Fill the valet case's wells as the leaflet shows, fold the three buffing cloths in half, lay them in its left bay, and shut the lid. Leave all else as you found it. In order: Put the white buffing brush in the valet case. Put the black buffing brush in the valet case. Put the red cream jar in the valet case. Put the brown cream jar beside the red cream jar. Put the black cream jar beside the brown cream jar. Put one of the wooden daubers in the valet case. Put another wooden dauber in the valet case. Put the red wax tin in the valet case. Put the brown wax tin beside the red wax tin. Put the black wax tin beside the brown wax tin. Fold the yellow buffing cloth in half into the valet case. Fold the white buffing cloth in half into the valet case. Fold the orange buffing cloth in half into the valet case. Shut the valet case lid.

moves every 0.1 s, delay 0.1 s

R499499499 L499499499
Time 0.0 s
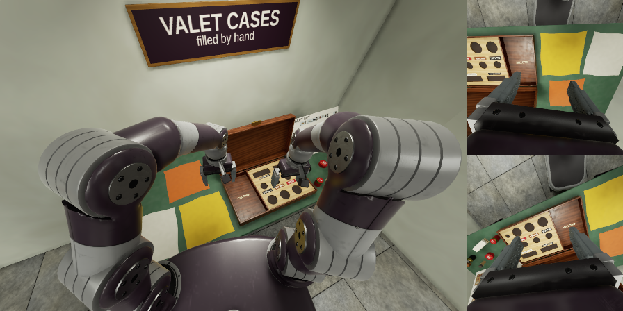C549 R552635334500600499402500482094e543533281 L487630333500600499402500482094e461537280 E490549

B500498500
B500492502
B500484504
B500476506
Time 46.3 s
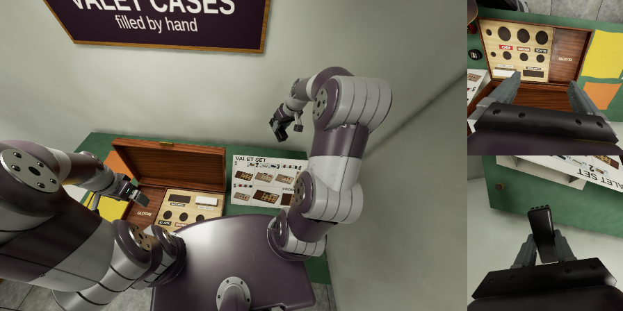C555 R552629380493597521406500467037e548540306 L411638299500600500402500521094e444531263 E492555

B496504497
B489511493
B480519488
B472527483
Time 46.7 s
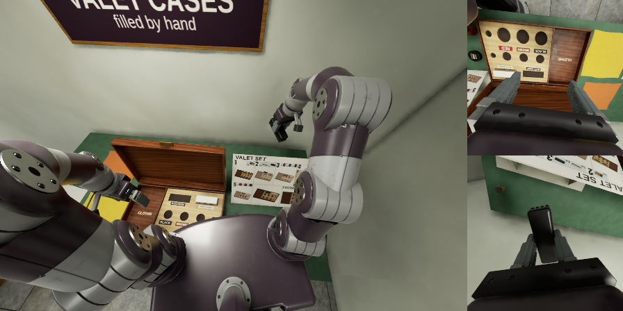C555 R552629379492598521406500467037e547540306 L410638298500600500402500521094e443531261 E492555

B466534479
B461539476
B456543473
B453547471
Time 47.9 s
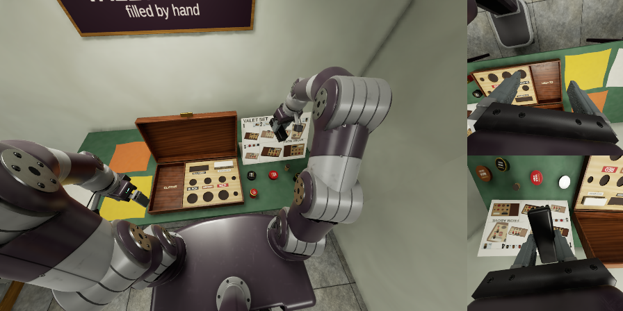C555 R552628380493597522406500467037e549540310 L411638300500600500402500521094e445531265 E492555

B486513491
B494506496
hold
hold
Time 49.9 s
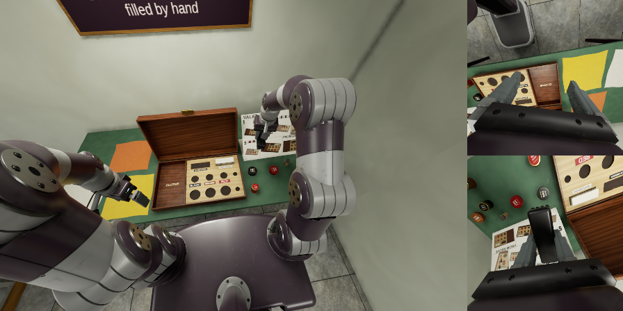C555 R532642378498599516400497507037e539544311 L411638299500600500402500521094e444531263 E492555

R468519495497518502500
R468519496497518502500
R468519496497518502500
R468519495498518503500
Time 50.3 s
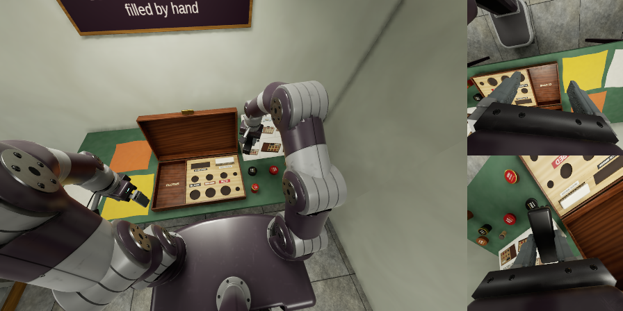C555 R518650376501599512406497533037e532548316 L411638299500600500402500521094e444531263 E492555

R468519495498518503500
R468519495497518502500
R468519495497518502500
R468519495497518502500
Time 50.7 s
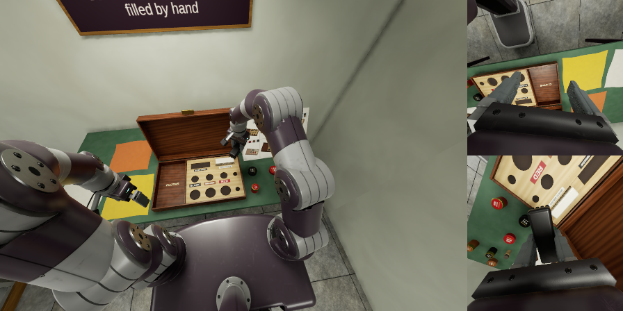C555 R504659375502600508418497557037e524554321 L411638299500600500402500521094e444531263 E492555

R468518495498518502500
R468518496498518502500
R468519496497518502500
R468519496497518502500
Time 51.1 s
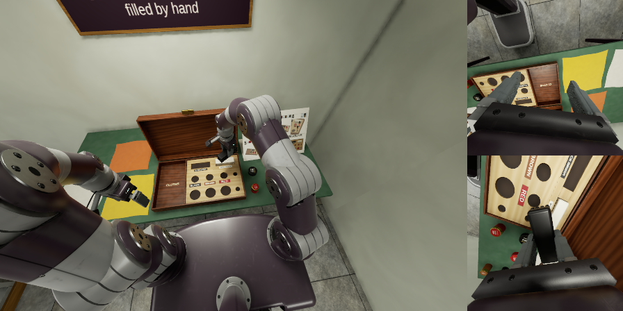C555 R491667373502600504436498576037e515562324 L411638299500600500402500521094e444531263 E492555

R467518497498518502500
R465517499498517502500
R463517502499516502500
R462516505500514502500
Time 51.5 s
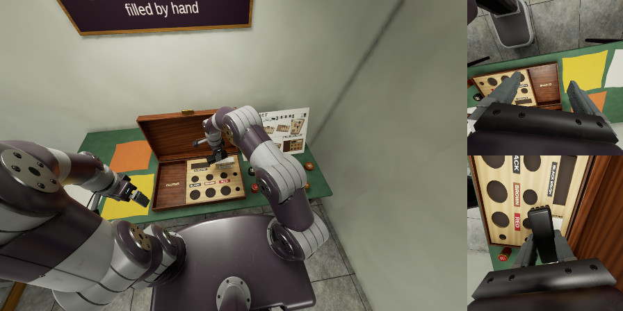C555 R476676372501600500457501590037e506572327 L411638299500600500402500521094e444531262 E492555

R460515507500513501500
R461514508500512501500
R468512506501510501500
R477508505501508501500
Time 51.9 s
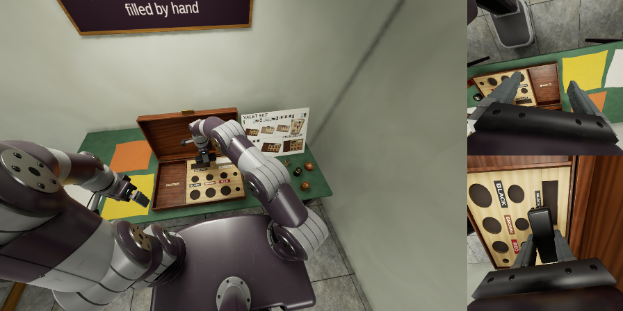C555 R460683375501600499475501597037e497586329 L411638299500600500402500521094e444531262 E492555

R482506504501506501500e490517503 Le500501501
R488505502500504501500e492510503 Le500502500
R495503500500502501500e496506502
Re500503500 Le499499501
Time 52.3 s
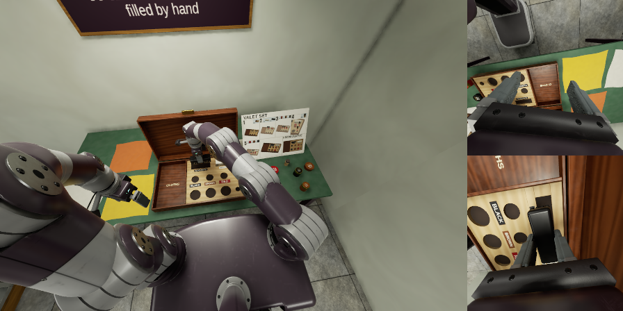C555 R453686376501600500482500598037e492595330 L411639299500600500402500521094e445532262 E492555

hold
hold
hold
R502498498 B501500500
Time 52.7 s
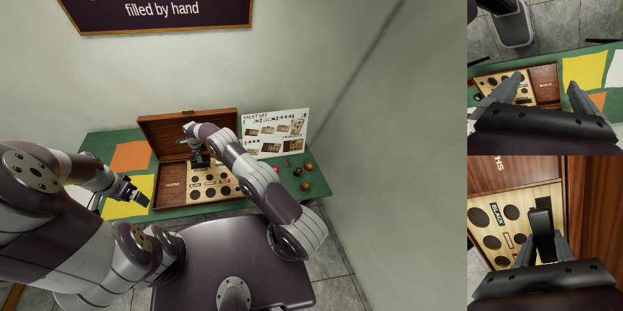C555 R453686377500600500483500598037e492595330 L411638299500600500402500521094e444531262 E492555

R503498495 B504501500
R505499493 B507503500
R506500491 B510504500
R506499489 B512504500
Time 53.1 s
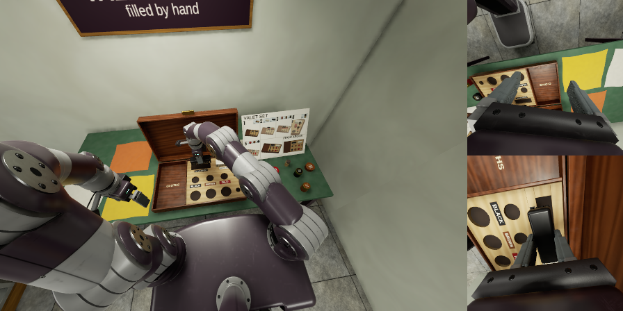C555 R453686376500600500483500598037e492593330 L411638299500600500402500521094e444531263 E492555

R507499487 B513505500
R508499488 B513505500
R508499488 B512505500
R506498489 B510504500
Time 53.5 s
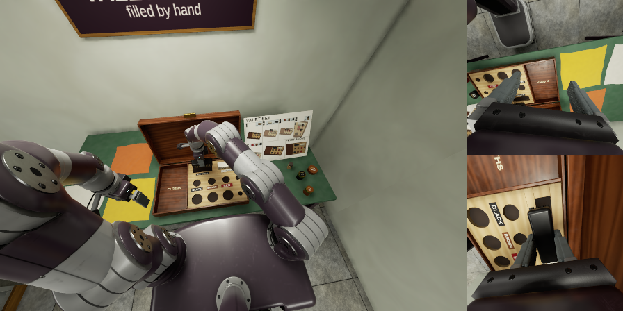C555 R456686370500600500483500598037e493587327 L411638299500600500402500521094e445531262 E492555

R505498492 B507503500
R504499495 B504501500
R502498497
hold
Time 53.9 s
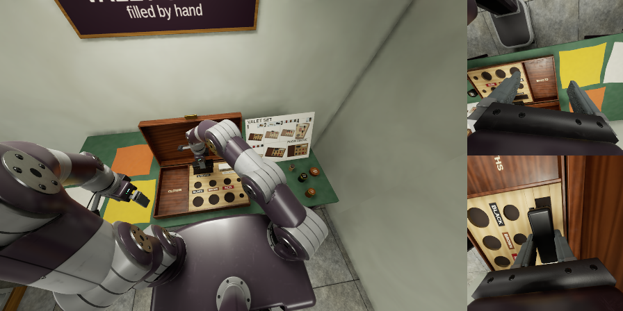C555 R458686367500600500483500598037e494584326 L411638299500600500402500521094e445531262 E492555

hold
hold
hold
R499503500
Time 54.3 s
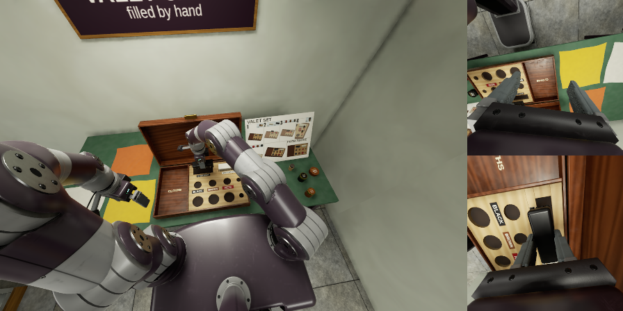C555 R458686367500600500483500598037e493584327 L411638299500600500402500521094e444531263 E492555

R498506500500501500500
R496511500500502500500
R495515500501503500500
R496517500
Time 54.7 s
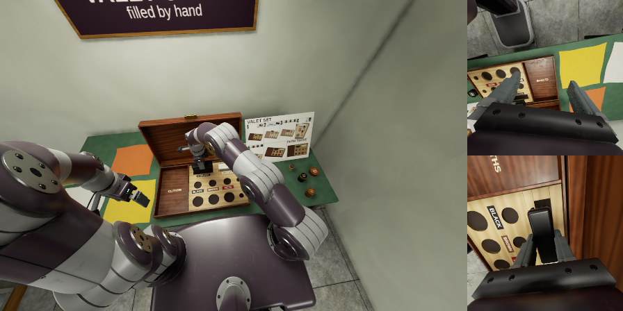C555 R456689368500600500484501599037e492587327 L411638299500600500402500521094e444531262 E492555

R498517500
R500514499500501501500
R501509499
R501504499
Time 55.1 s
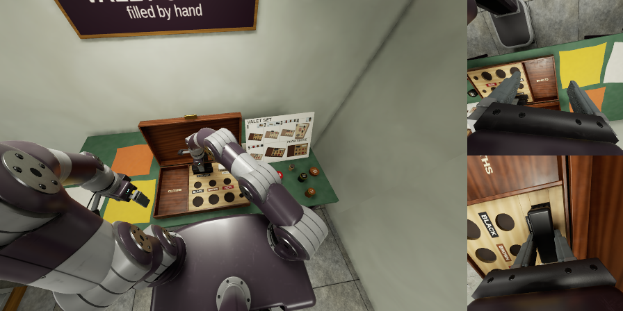C555 R455697368500600500487500599037e491594328 L411638299500600500402500521094e444531262 E492555

hold
hold
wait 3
R502499500
hold
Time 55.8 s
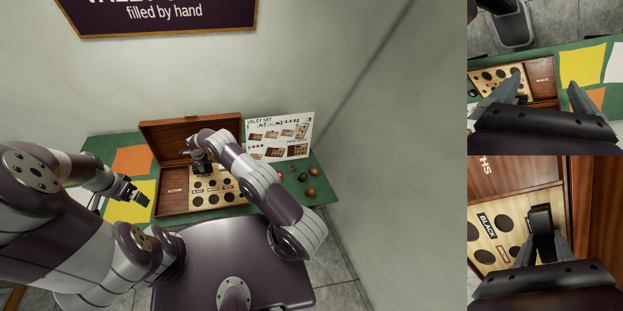C555 R455697368500600500487500599037e491595328 L411638299500600500402500521094e444531262 E492555

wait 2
R501500499
R501502500500499500500
R501504500
R501505500
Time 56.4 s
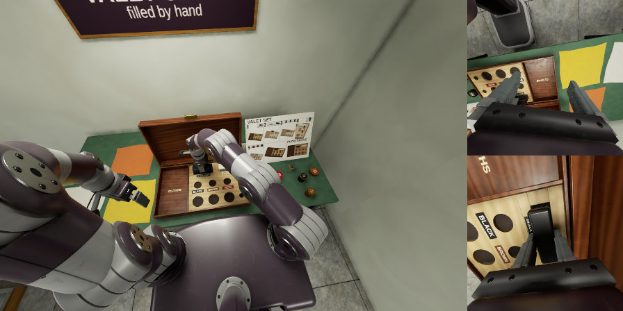C555 R455698368500600500486500599037e491595328 L411638299500600500402500521094e444531262 E492555

R501505499
R501504499
R501504499
R501505499
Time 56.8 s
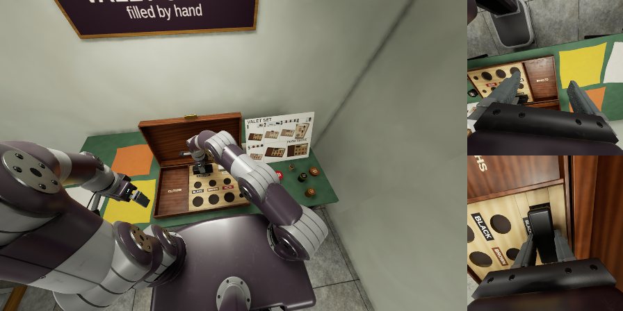C555 R455700368500600500486500599037e491597329 L411638299500600500402500521094e444531262 E492555

R501505499
R501505500
R501504500
R501505499
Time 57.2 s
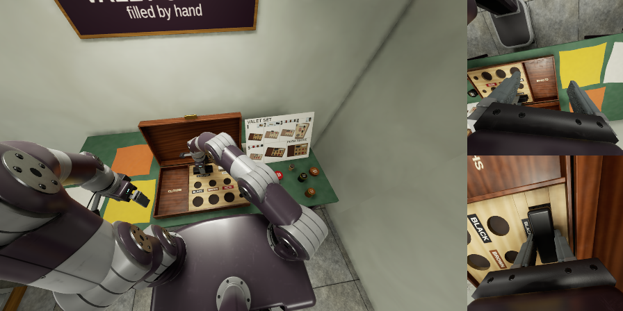C555 R455703368500600500486500599037e490600329 L411638299500600500402500521094e444531262 E492555

R501507499
R501499499500500500500
hold
hold
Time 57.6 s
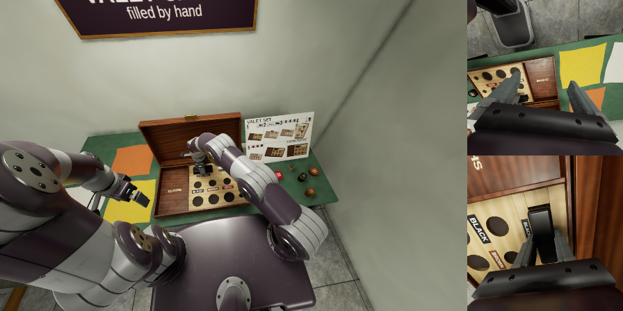C555 R455703369500600500486500599037e490601329 L411638299500600500402500521094e444531263 E492555

hold
hold
hold
R501499499500500500519
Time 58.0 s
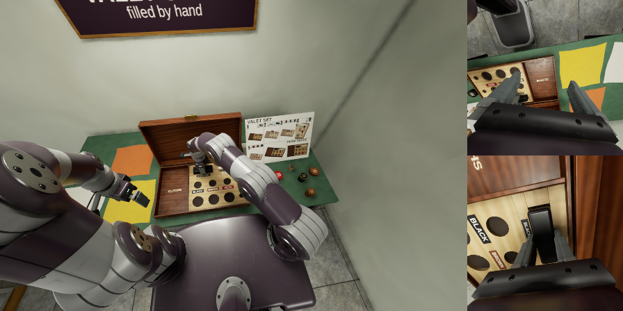C555 R455703368500600500486500599037e490600329 L411638299500600500402500521094e444531262 E492555

hold
hold
hold
R501497499
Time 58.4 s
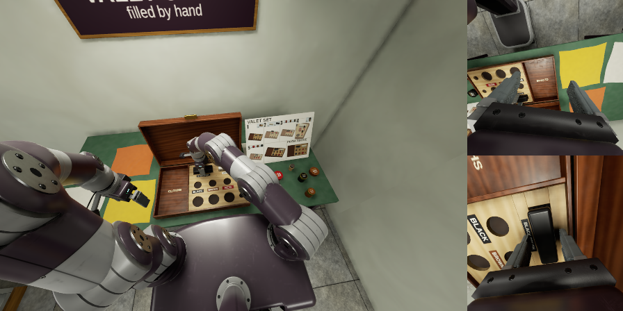C555 R455703368501600500486500599056e490600329 L411638299500600500402500521094e444531262 E492555

R501492499
R501485499
R502477499
R503471499
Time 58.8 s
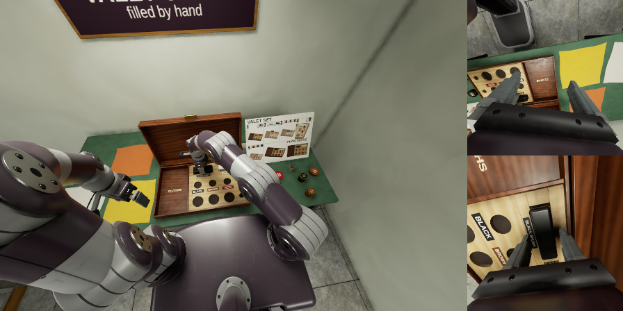C555 R455699368501600500486500599056e491598328 L411638299500600500402500521094e444531262 E492555

R507468497500498500500
R514470493500495500500
R524480489500489500500
R532490485500484500500
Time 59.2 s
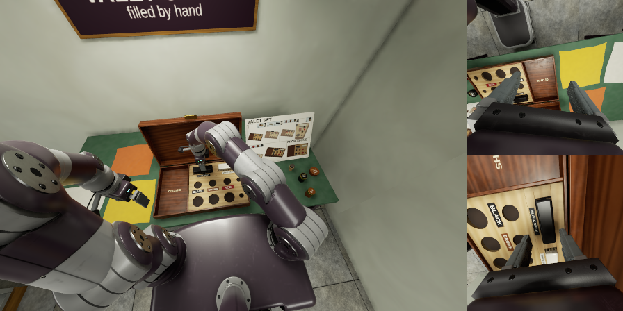C555 R459687366500600501481499598056e493585327 L411638299500600500402500521094e444531262 E492555

R537496483500482499500
R539499482500481499500
R540500482500481499500
R540500482500481499503
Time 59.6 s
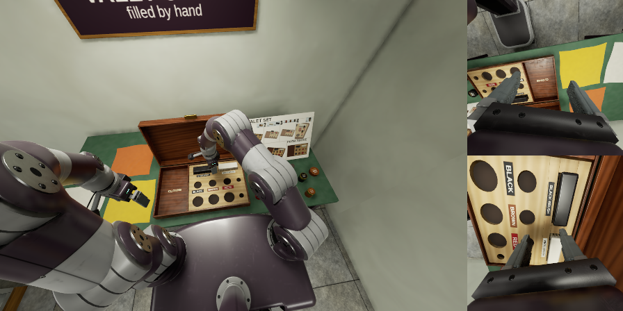C555 R474686360500600501456499590056e499574325 L411638299500600500402500521094e444531263 E492555

R540499482500481499500
R540499482500481500500
R540500482500481500500
R540500482499482499500
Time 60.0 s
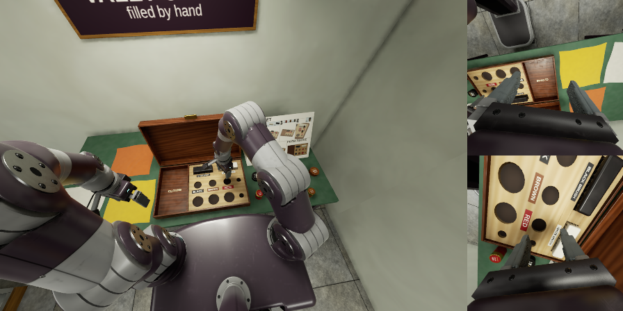C555 R490686352499600501433499574059e507567324 L411638299500600500402500521094e444531263 E492555

R540500482499482499500
R539500482500481499500
R539500483501481499500
R540500482500481499500
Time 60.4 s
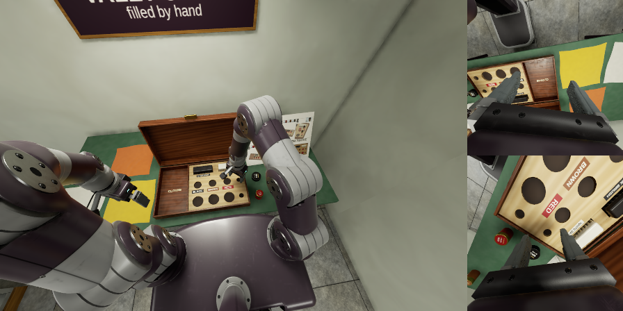C555 R506686345499600501415499553059e515562324 L411638299500600500402500521094e444531263 E492555

R540500482500482499500
R539499483500482499503
R539500483500481499500
R539501483500481499500
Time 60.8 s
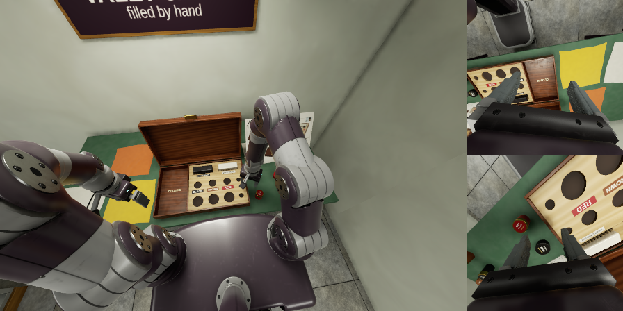C555 R522686338500600501404499528062e525560325 L411638299500600500402500521094e444531263 E492555

R536504484499482500500e526502508 Le500501500
R530508488500485499500e522507510
R519517494500491499500e513516513
R508523498
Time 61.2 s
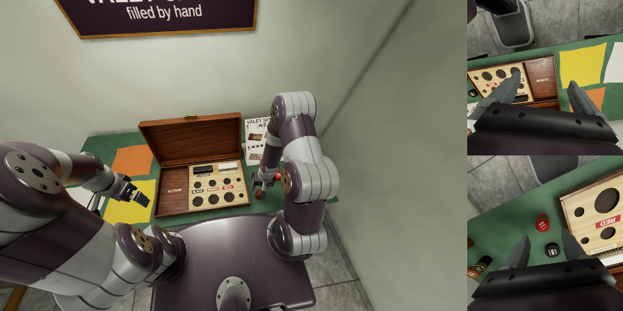C555 R536689332499600501400499504062e536561328 L411638299500600500402500521094e444532263 E492555

R502521499
R500515500
R500508500
hold
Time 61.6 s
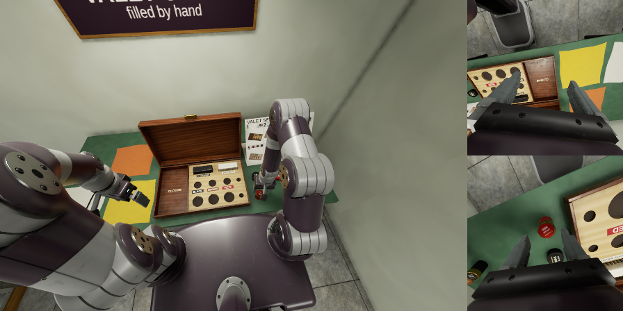C555 R537697331500600500400500503062e537569333 L411638299500600500402500521094e444532262 E492555

hold
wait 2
R500500499
R499500499
hold
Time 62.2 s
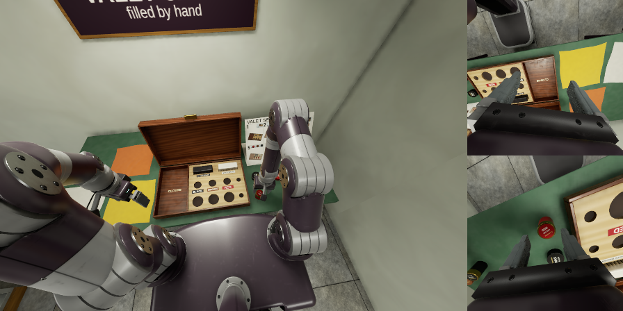C555 R537697331500600500400500503062e537570334 L411638299500600500402500521094e444532262 E492555

hold
R500500500
R500503500
R500507499
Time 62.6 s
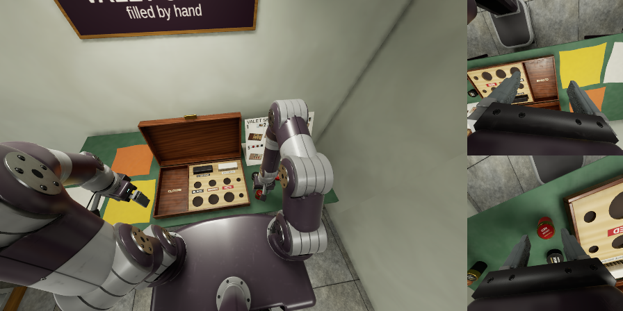C555 R536697332500600500400500503062e536570334 L411638299500600500402500521094e444532262 E492555

R500512499
R499516498
R499518498
R499518498
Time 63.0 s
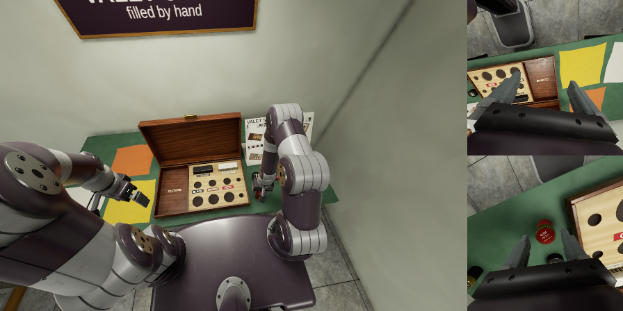C555 R536703331500600500400500503062e536575336 L411638299500600500402500521094e444532262 E492555

R499514499
R499510499
hold
R500501499
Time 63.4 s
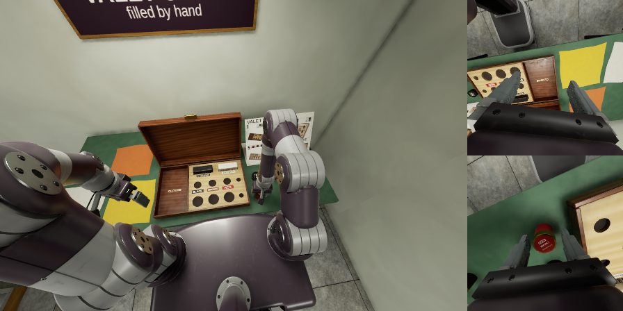C555 R536709331500600500400500503062e535582339 L411638299500600500402500521094e444532262 E492555

hold
R500499499500500500495
hold
R501499499500500500495
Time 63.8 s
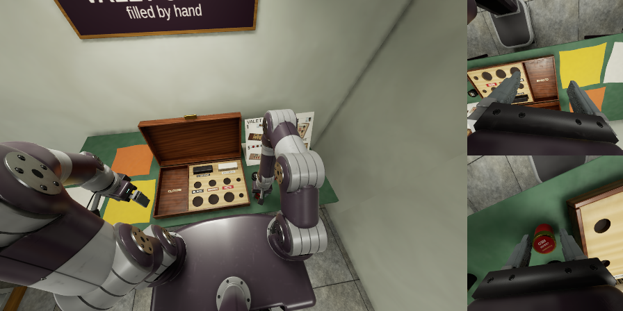C555 R536709331500600500400500503057e535582339 L411638299500600500402500521094e444532262 E492555

hold
R500500499500501500495
hold
R500499500500500500495
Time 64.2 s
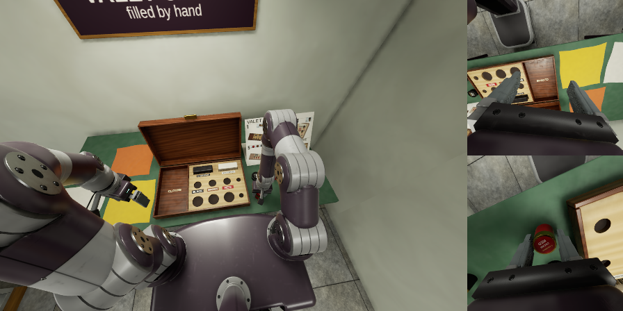C555 R536709331500600500400500504047e535582339 L411638299500600500402500521094e444532262 E492555

R501499500
R501499499500500500495
hold
hold
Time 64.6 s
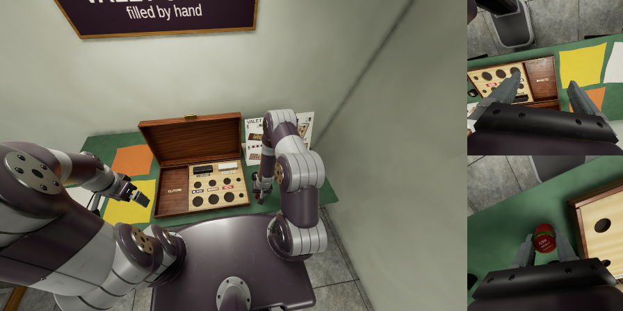C555 R536709331500600500400500504041e535582339 L411638299500600500402500521094e444532262 E492555

hold
R500500500500500500495
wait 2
R500493499
R500486499
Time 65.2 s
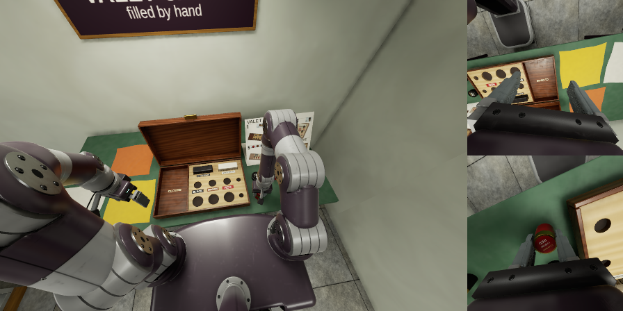C555 R536709331500600500400500504041e535582339 L411638299500600500402500521094e444532262 E492555

R500478499
R500472499
R498466500
R494465502
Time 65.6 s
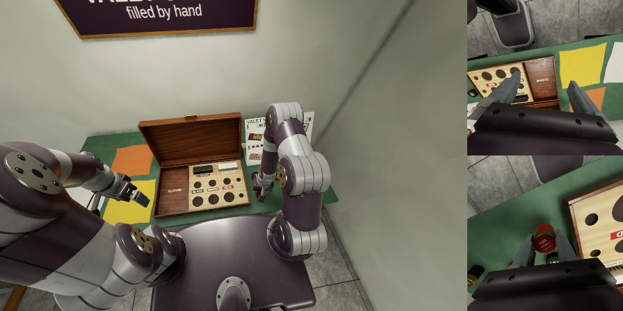C555 R536699331500600500400500504041e535573335 L411638299500600500402500521094e444532262 E492555

R485471505500498500500
R476480509500496500500
R468489514500496500500
R462495517500496501500
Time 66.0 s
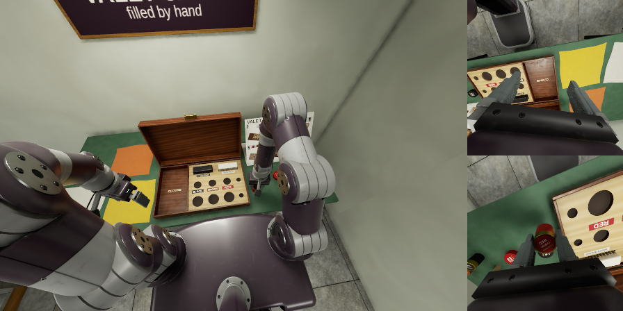C555 R528688334500600500400500501041e531562328 L411638299500600500402500521094e444532263 E492555

R459498518500495501500
R458499518500495500500
R458498519500495500500
R458499518500495501500
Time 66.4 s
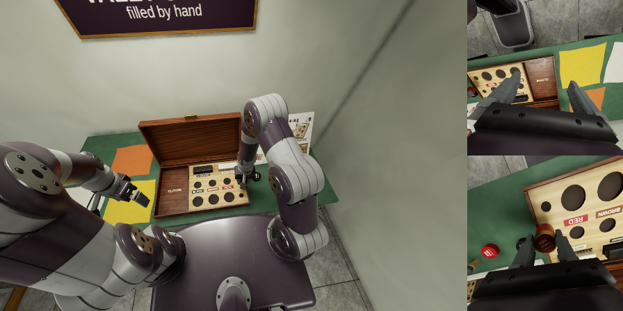C555 R513688341500600500400500495041e519562326 L411638299500600500402500521094e444532262 E492555

R458499517501495501500
R460500517501495501500
R470505513
R481511508500498501500
